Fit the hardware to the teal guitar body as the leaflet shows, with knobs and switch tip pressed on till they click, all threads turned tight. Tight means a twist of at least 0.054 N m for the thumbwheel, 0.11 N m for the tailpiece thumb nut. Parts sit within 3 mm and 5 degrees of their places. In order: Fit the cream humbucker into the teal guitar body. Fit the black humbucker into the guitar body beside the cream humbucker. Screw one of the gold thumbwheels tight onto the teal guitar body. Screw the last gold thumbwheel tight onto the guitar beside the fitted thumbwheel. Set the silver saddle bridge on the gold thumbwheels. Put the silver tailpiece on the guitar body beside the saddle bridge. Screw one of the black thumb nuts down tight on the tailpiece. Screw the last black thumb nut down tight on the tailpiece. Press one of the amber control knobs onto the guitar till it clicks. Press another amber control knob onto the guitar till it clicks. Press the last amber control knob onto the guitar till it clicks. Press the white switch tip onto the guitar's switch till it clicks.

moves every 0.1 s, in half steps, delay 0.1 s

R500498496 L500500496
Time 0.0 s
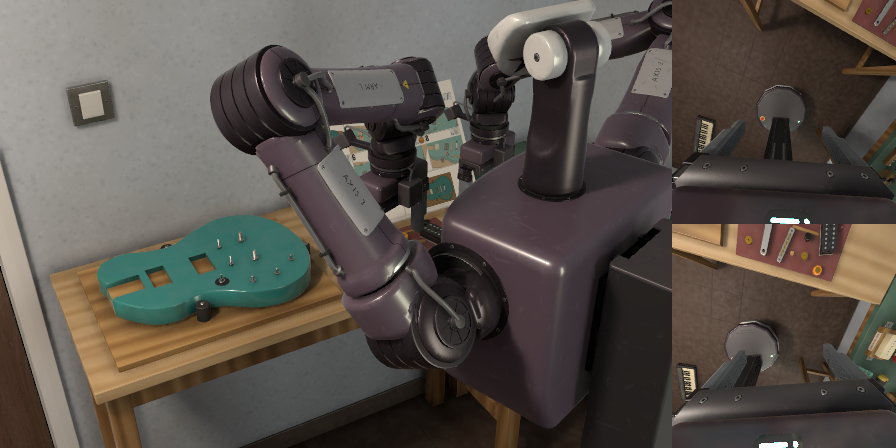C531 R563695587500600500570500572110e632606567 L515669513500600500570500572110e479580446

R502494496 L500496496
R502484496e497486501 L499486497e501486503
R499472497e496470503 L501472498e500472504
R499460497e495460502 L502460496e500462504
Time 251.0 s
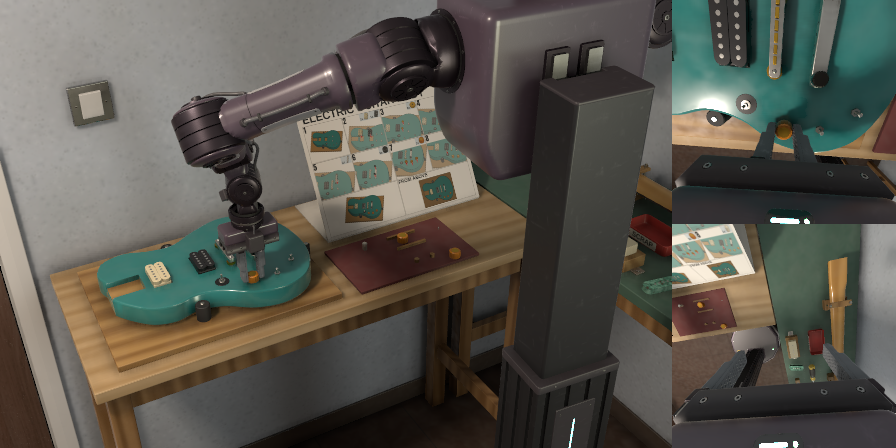C531 R622658667500600500593500537110e677569620 L449739594499600500589500545024e447628532

L501498499
hold
hold
hold
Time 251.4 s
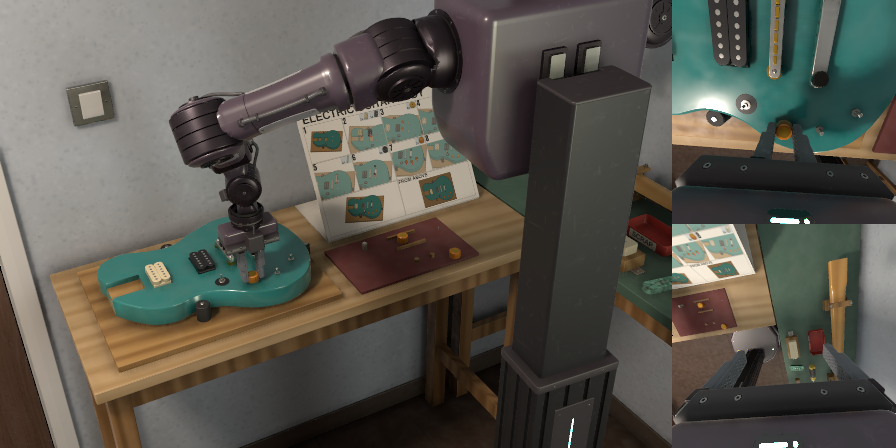C531 R622658667500600500593500537110e677569620 L449739594499600500589500545024e447628531

hold
L504496499
hold
hold
hold
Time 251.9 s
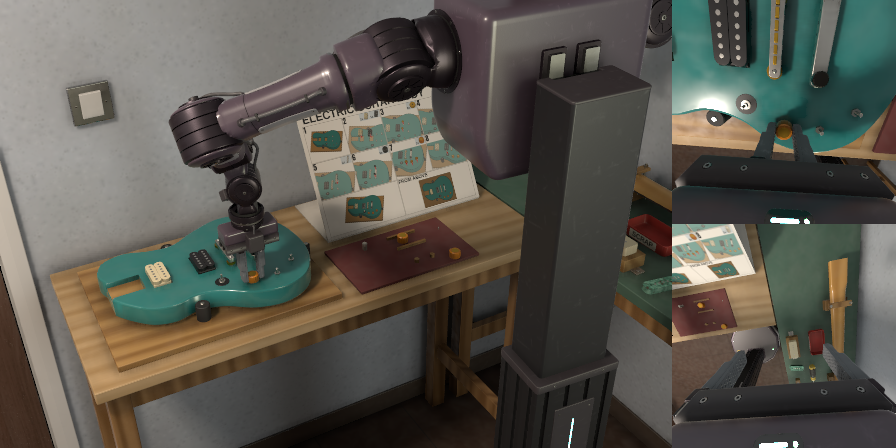C531 R622658667500600500593500537110e677569620 L449739594499600500589500545024e447628531

hold
L504494499500500500512
hold
hold
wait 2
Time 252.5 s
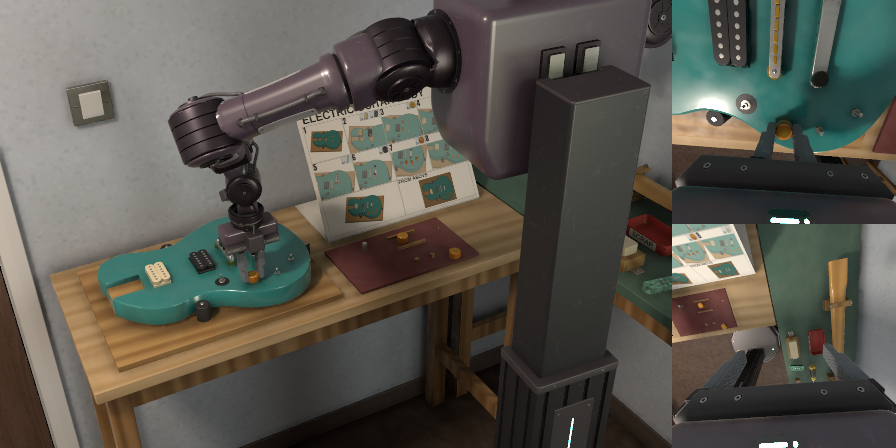C531 R621658667500600500593500537110e677569620 L449739594499600500589500545029e447628531

hold
L499500499
hold
hold
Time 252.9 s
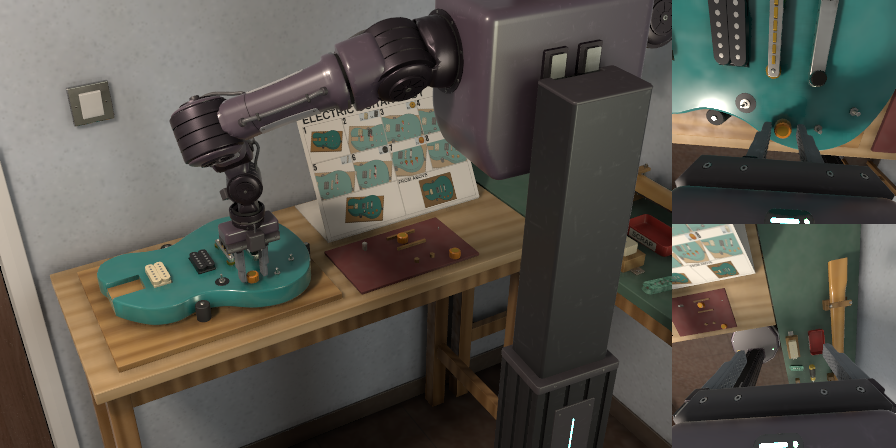C531 R622658667500600500593500537110e677569620 L449739594499600500589500545036e447628531

hold
hold
L503482497
L506468500
L527472516
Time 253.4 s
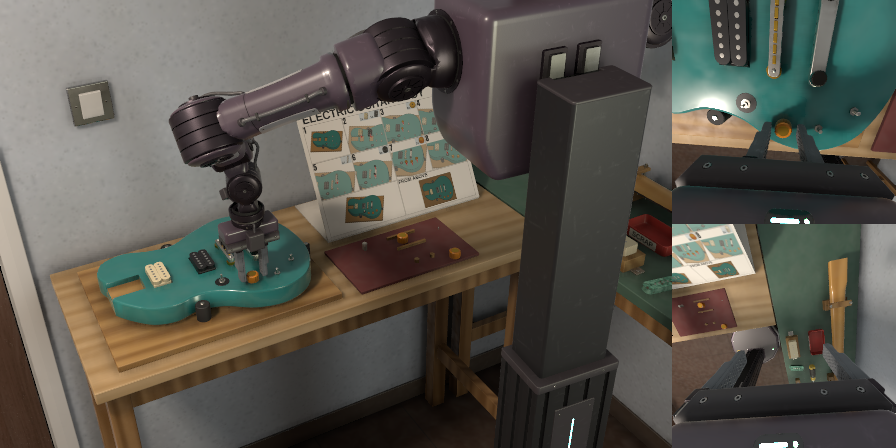C531 R622658667500600500593500537110e677569620 L449737594499600500589500545036e446627531

L555484536
L577494550
L587500558
L591504562
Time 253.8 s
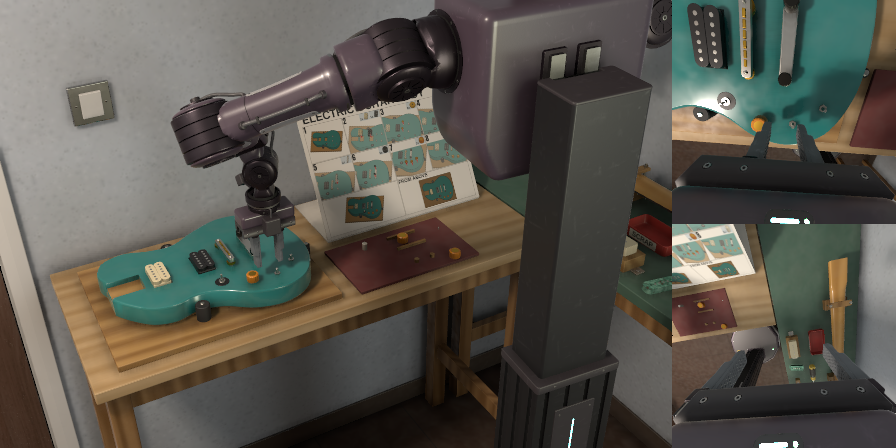C531 R622658667500600500593500537110e677569620 L459734601499600500589500545036e447631535

L591508559
L590510558e527546574
L588510559e533542577
L590510558e540542578
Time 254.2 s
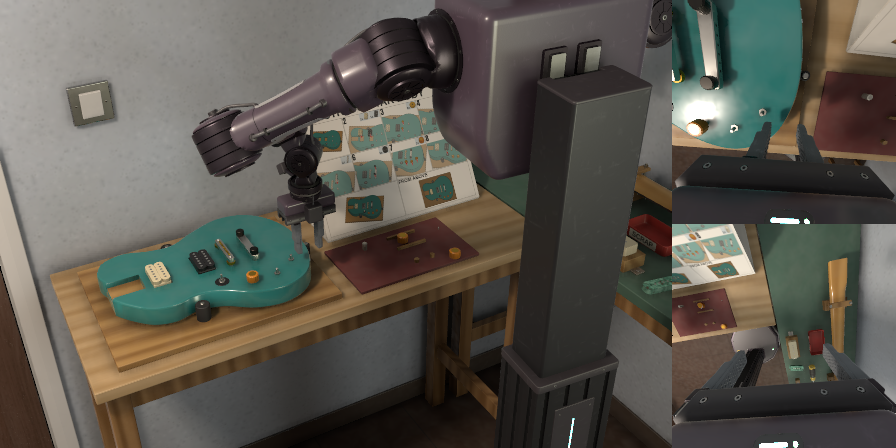C531 R622658667500600500593500537110e677569620 L482736616499600500589501545036e454644554

L590512558e547538577
L588514559
L588514559
L588516559501500499500
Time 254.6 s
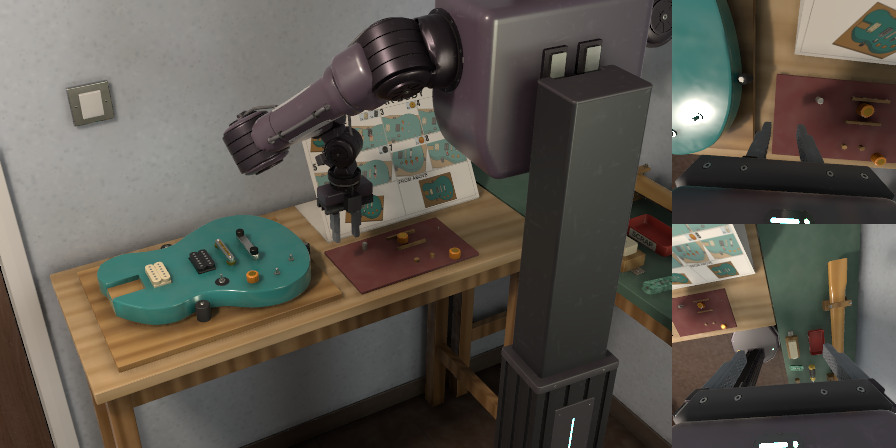C531 R622658667500600500593500537110e677569620 L502739630499600500589501545036e466652571

L588516556
L581518552
L572518548
L556518537
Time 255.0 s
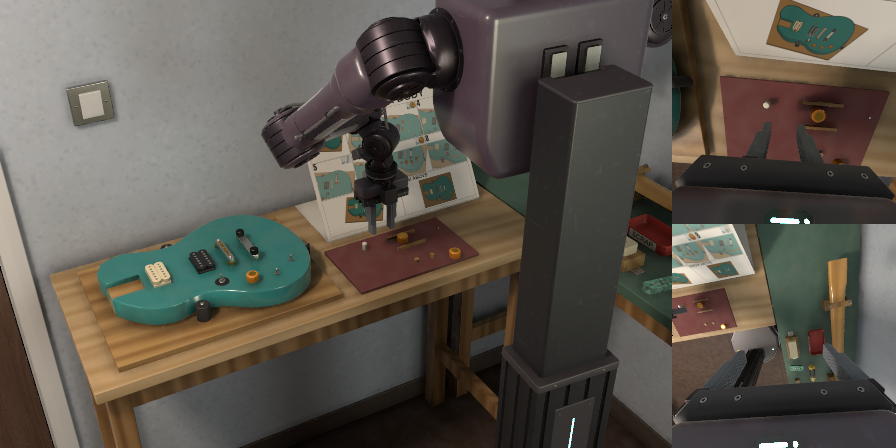C531 R622658667500600500593500537110e677569620 L519742641500600500589500545036e477656582

L544516527
L527512516
L511510506
hold
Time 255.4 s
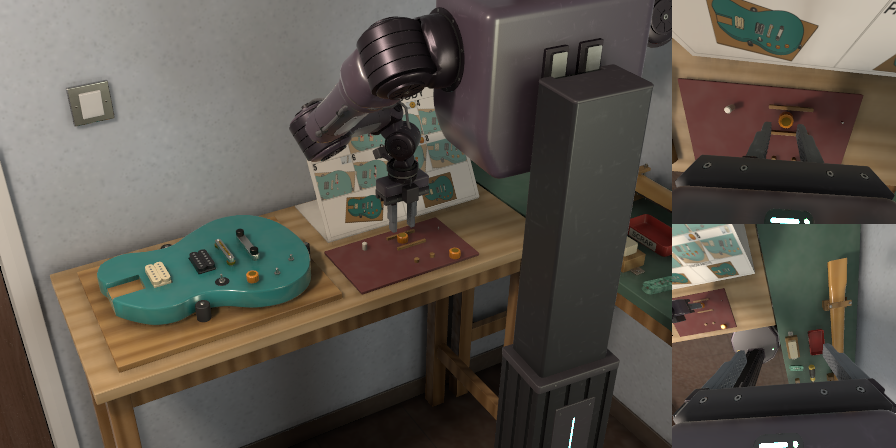C531 R622658667500600500593500537110e677569620 L529747648500600500589500545036e488657589

hold
hold
hold
hold
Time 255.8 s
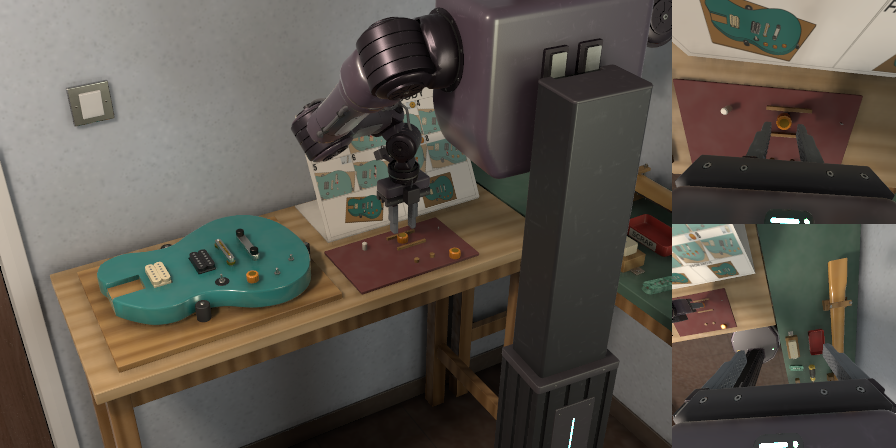C531 R622658667500600500593500537110e677569620 L529747649500600500589500545036e488657589

hold
hold
L497498497
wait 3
L499510499
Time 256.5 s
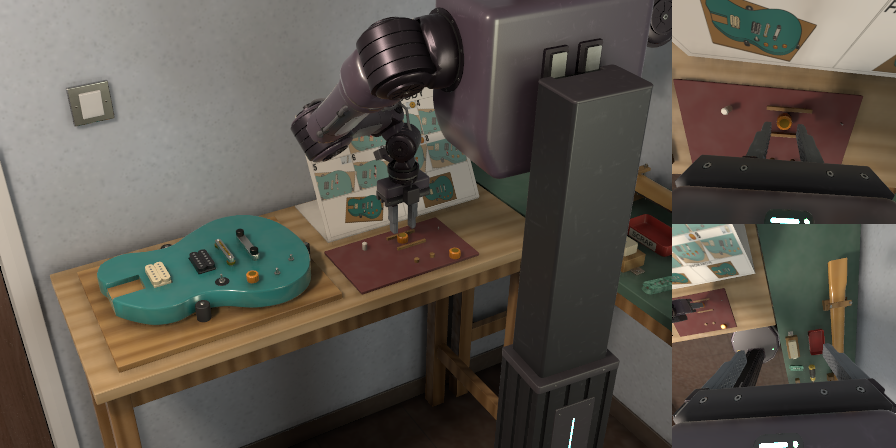C531 R622658667500600500593500537110e677569620 L529747649500600500589500545036e488657589

L499522499
L500528497
L500526497
L500518497
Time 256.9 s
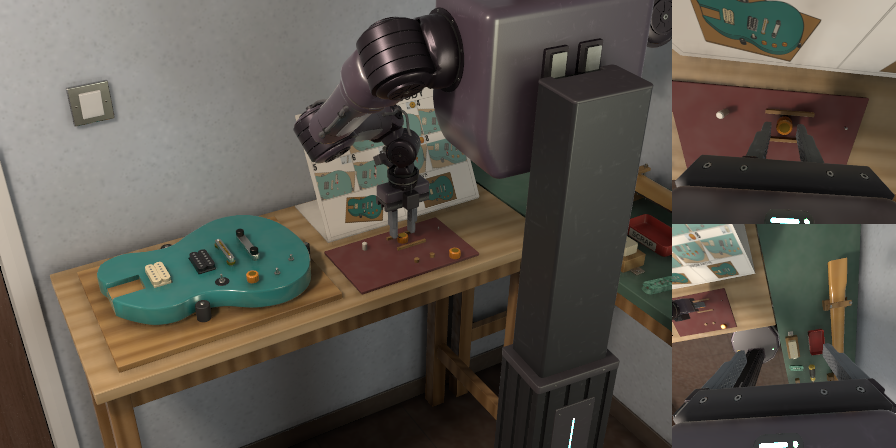C531 R622658667500600500593500537110e677569620 L529752649500600500589500545036e490658589

L500508497
hold
hold
L497498497500500500465
hold
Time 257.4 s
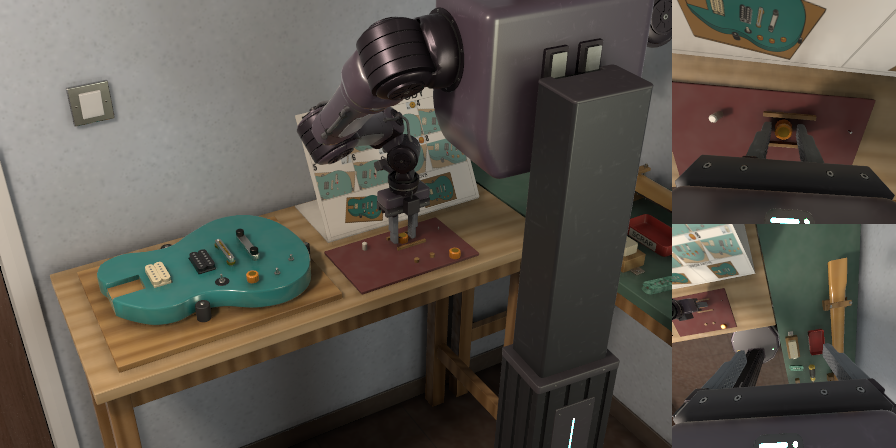C531 R622658667500600500593500537110e677569620 L529754649500600500589500545036e490658589

hold
hold
hold
hold
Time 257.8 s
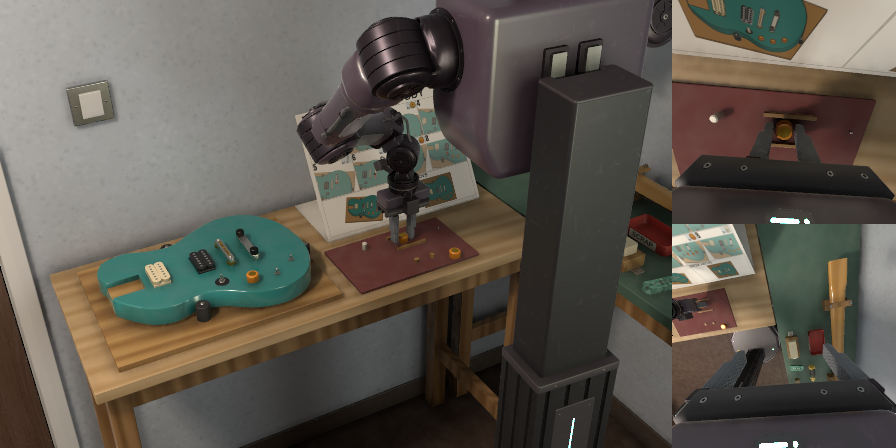C531 R622658667500600500593500537110e677569620 L529754649500600500589500545025e490658589

L500500497
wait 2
L499484496e494492508
L494468494
L472462480
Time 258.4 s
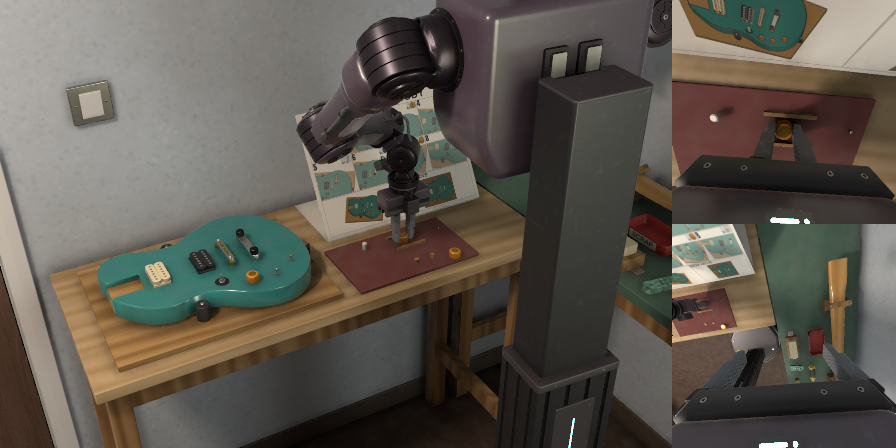C531 R622658667500600500593500537110e677569620 L529753649500600500589500545024e490658589

L450464463
L430466445
L417468438
L415472435
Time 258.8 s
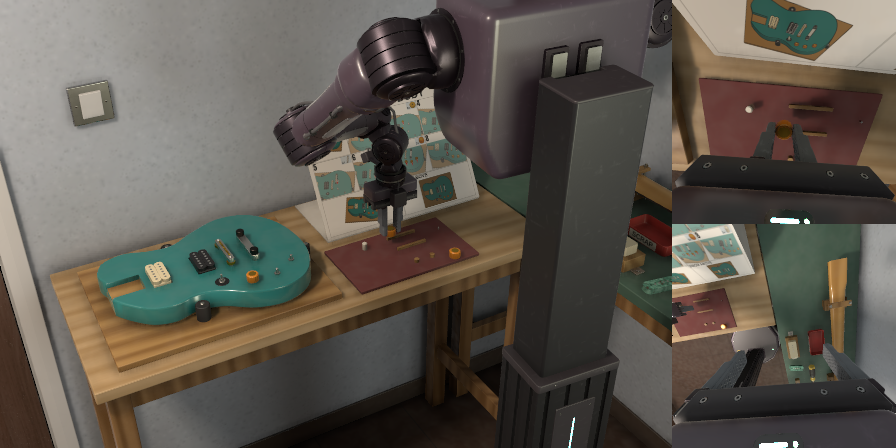C531 R622658667500600500593500537110e677569620 L517744640500600501589500545024e473655578

L414472438
L416474437
L414476438e443464436
L413478437e447458434
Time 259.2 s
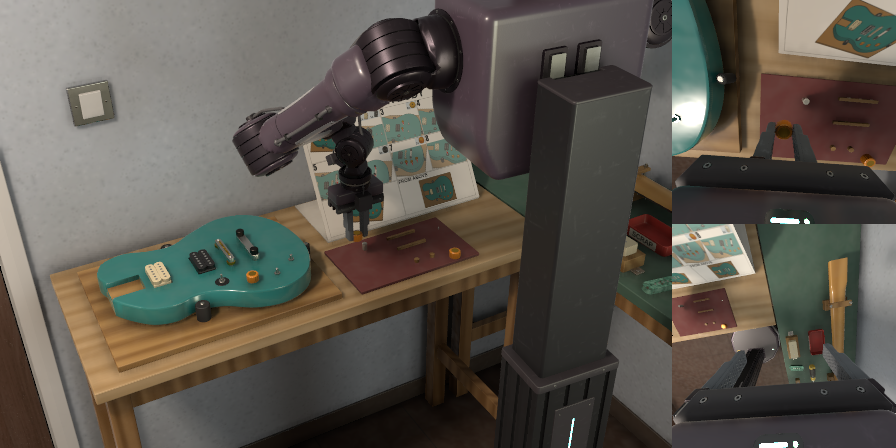C531 R622658667500600500593500537110e677570620 L498738626500600501589500545024e459649563

L413480437
L415482435
L415482435
L419486440
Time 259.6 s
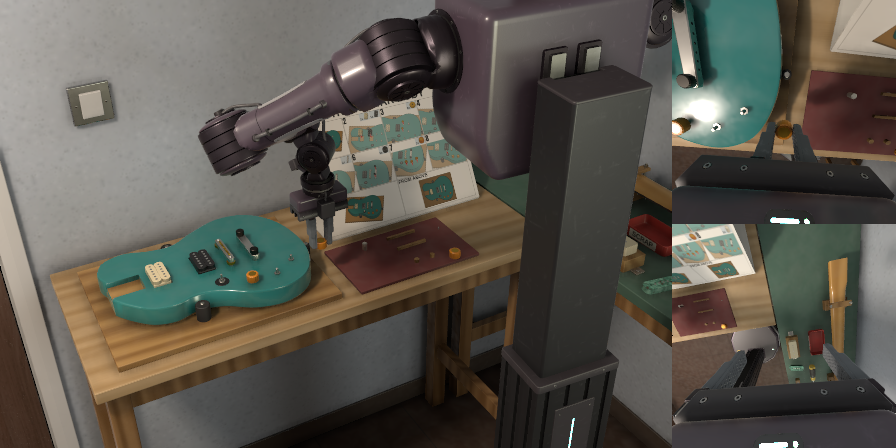C531 R622658667500600500593500537110e677570620 L479734612500600500589500545024e450639546

L426490447
L441494457
L457498467
L473504478
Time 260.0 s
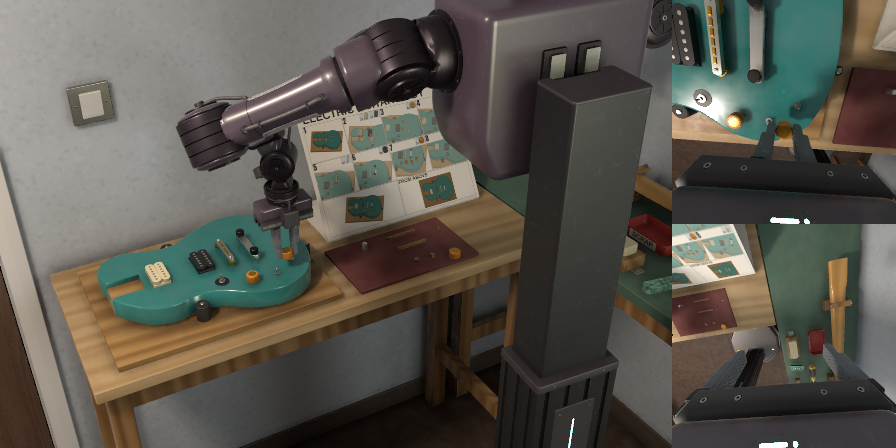C531 R622658667500600500593500537110e677569620 L464732602500600500589500545024e447631535

L486506489
L496504493
hold
hold
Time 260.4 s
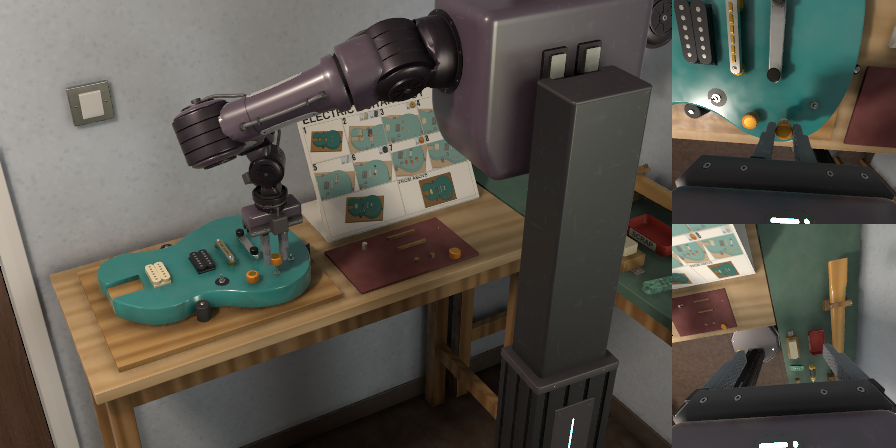C531 R622658667500600500593500537110e677569620 L461733600500600500589500545024e447630534

L501500499
hold
L501502499
L501504499
L501506499
L500508497
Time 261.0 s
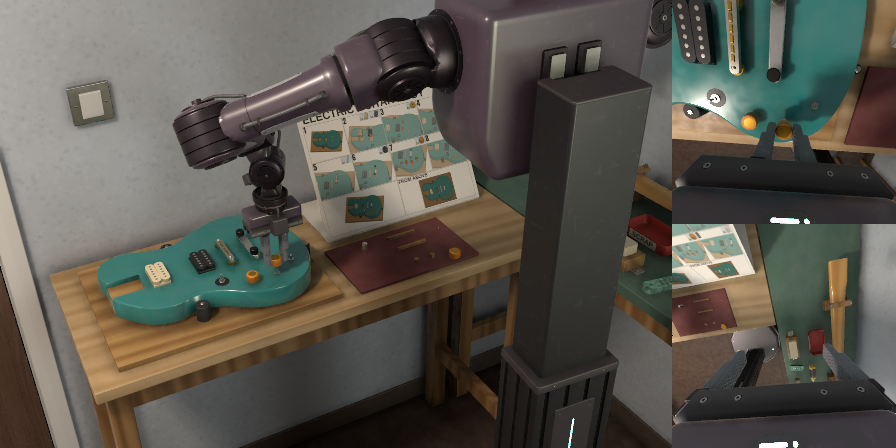C531 R622658667500600500593500537110e677569620 L461734600500600500589500545024e447631535

L501510496
L503510497
L501510499
L500508500
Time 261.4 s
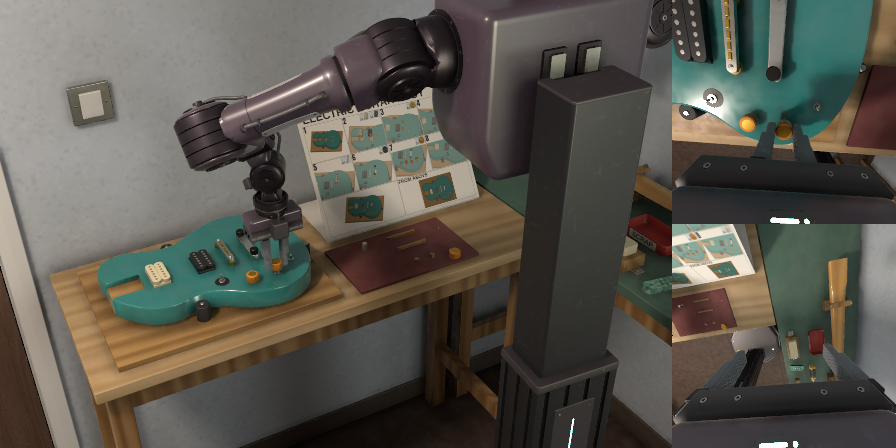C531 R622658667500600500593500537110e677569620 L461737600500600500589500545024e447632535

L500510500
L501510499
L500508497
L500508497
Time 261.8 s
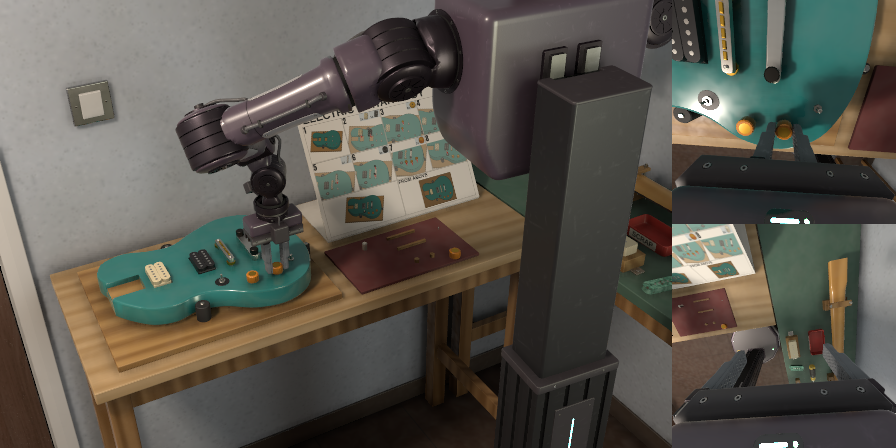C531 R622658667500600500593500537110e677569620 L461739600500600500589500545024e448633535

L500512497
L500516497
L500518497
L500522497
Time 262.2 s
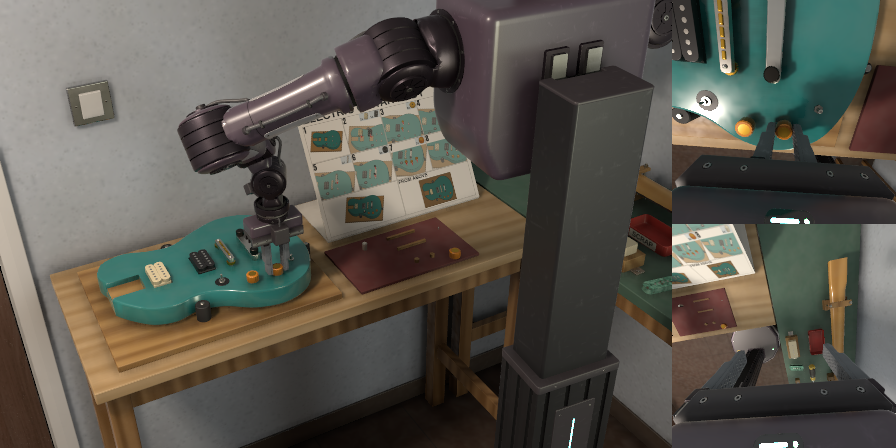C531 R622658666500600500593500537110e677569620 L461739600500600500589500545024e448634536

L500526497
L499500499
hold
hold
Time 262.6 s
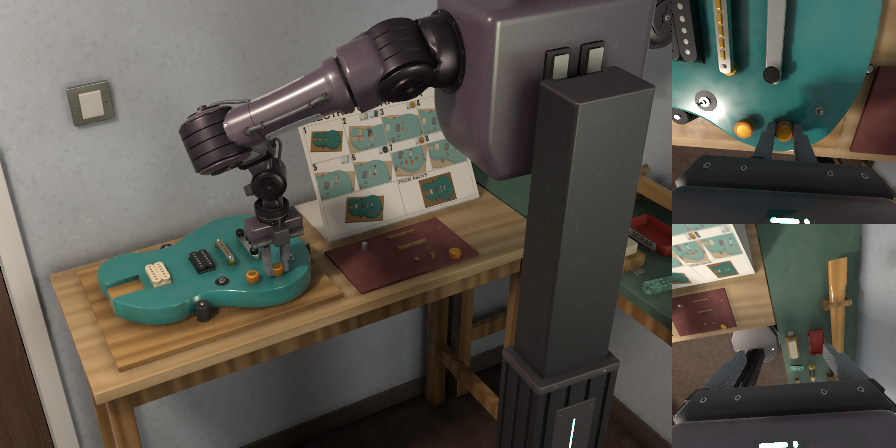C531 R622659667500600500593500537110e677569620 L461740600500600500589500545024e448634536

hold
hold
hold
L500494497
